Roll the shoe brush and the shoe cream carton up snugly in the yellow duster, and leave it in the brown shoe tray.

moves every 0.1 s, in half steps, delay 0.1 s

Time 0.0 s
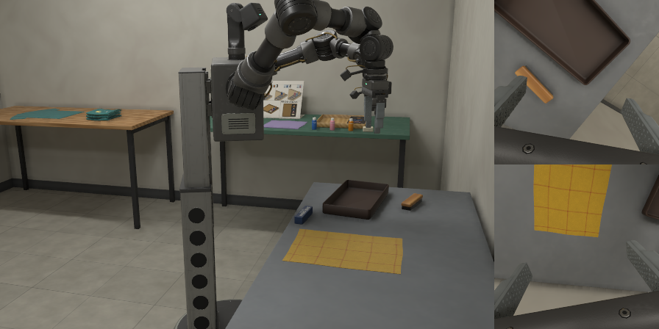C516 R594578633500600500495500600110e534497614 L622607755500600500495500600110e583527801

hold
R500504500 L500504500
R500518500e500518500 L500518500e500518500
R500536500e500536500 L500536500e500536500
R500550500e500548498 L500550500e500548502
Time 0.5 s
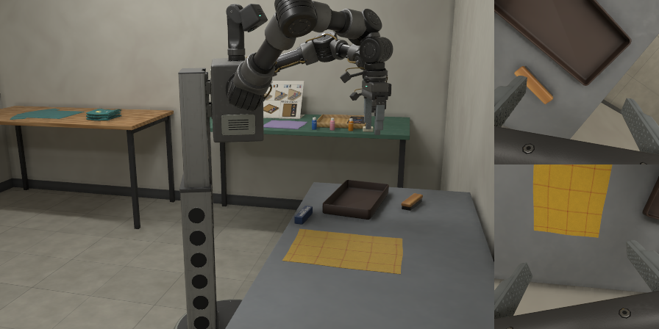C516 R593582633500600500495500600110e535500614 L622611755500600500495500600110e583531801

R500552500e502548498 L500554500e502550502
R500548500e500546498 L500548500e502546502
R498544502e500544500 L498544500e500544500
R498542502e500544500 L498540500e500542500
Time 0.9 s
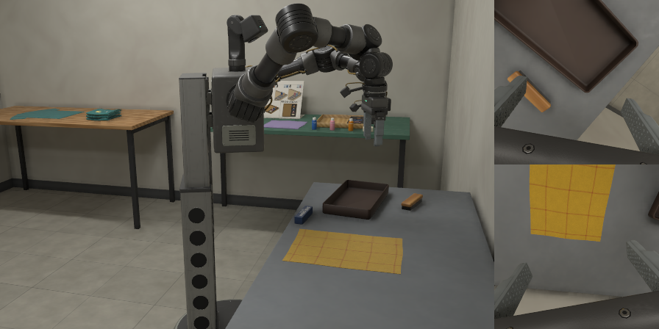C516 R594592633500600500495500600110e535510614 L623621755500600500495500600110e584541801

R500536500e498540502 L500536502e498540500
R500522500e498530504 L500522502e498526500
L500506500
hold
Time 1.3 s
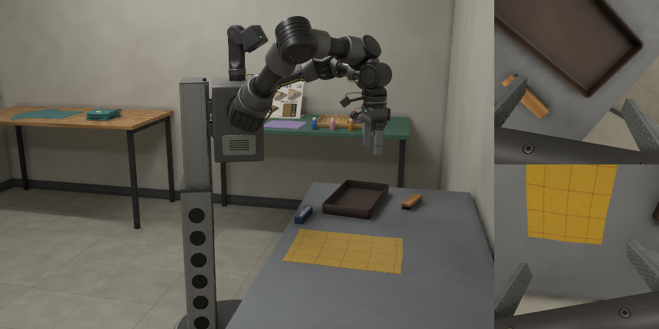C516 R594597633500600500495500600110e534516614 L623626755500600500495500600110e583546801

hold
R500500500
hold
B500500499
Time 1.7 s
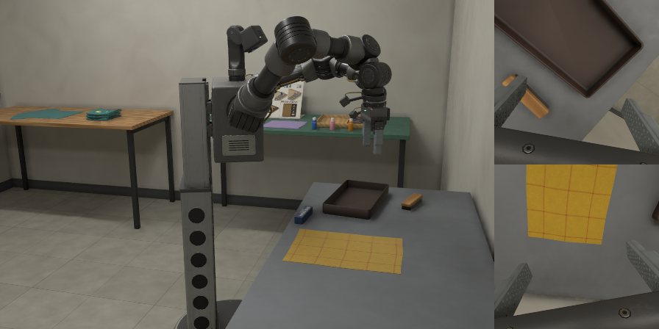C516 R594597633500600500495500600110e534516614 L622626755500600500495500600110e583546801

B500500492
B499500480
B498500467
R496500496 B498500454
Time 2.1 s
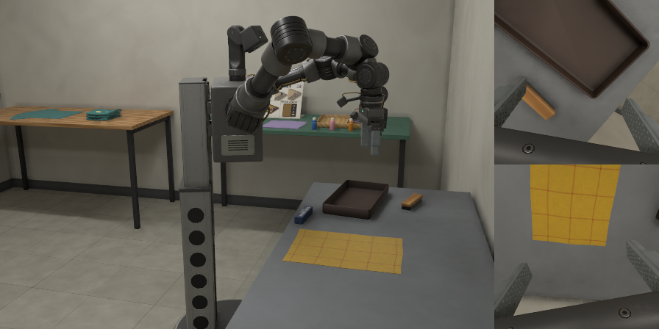C516 R588597628500600500500500600110e527516611 L623626748500600500500500600110e586546796

L498498496 B498500443
R496500496 L498500496 B498500435
L500500498 B497500429
B497500424
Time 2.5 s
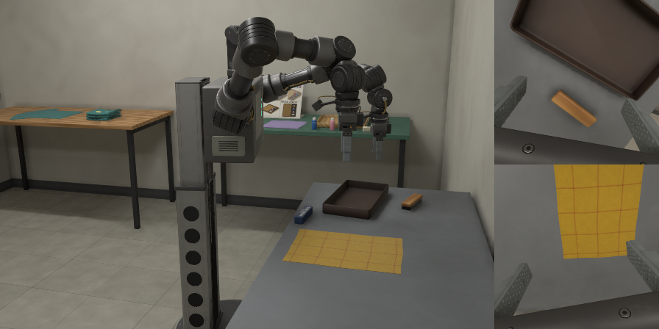C516 R563597609500600500519500598110e501516605 L620626720500600500519500598110e593546775

R496500500 B497500423
B497500424
L500500500 B497500427
B497500434
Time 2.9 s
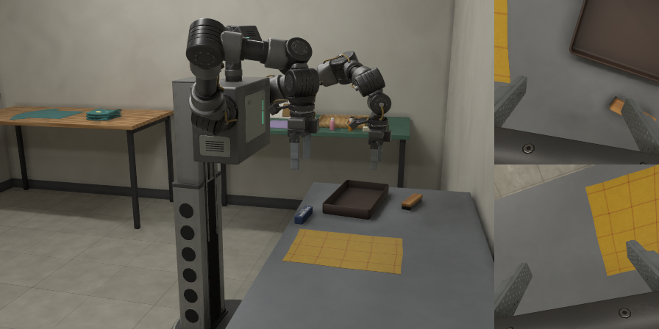C516 R529597593500600500540500592110e468516603 L610626689500600500540500592110e595546748

B497500441
R502498504 B498500452
B499500464
R506500502 L504500504 B499500476
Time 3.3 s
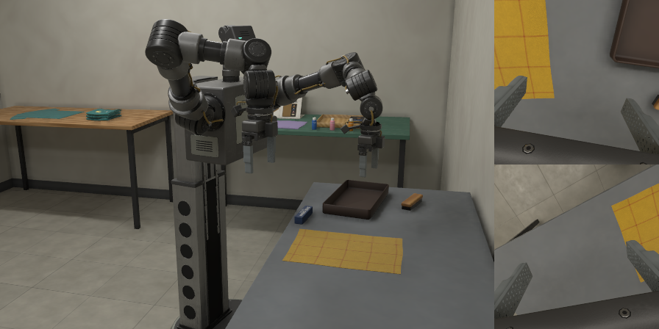C516 R505597588500600500553500585110e446516607 L600626671500600500553500585110e594546731

B499500489
R506498502 L504500504
hold
hold
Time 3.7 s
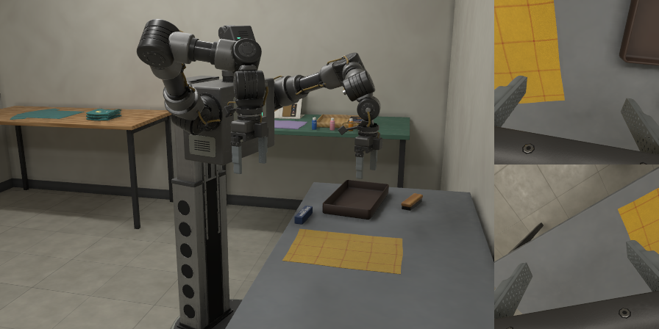C516 R503597588500600500555500584110e444516608 L599626669500600500555500584110e594546729

hold
L498500500
hold
hold
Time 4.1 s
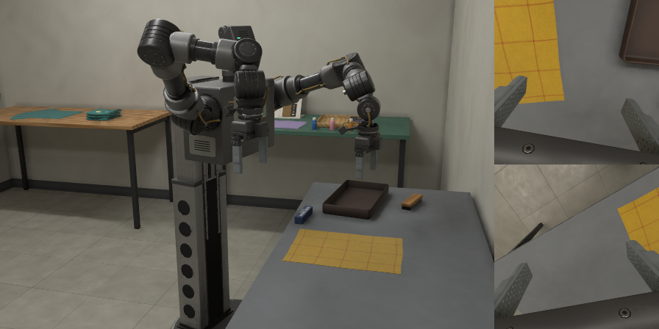C516 R503597588500600500555500584110e444516608 L598626669500600500555500584110e594546729

hold
hold
R496500498
R490500496500502498500
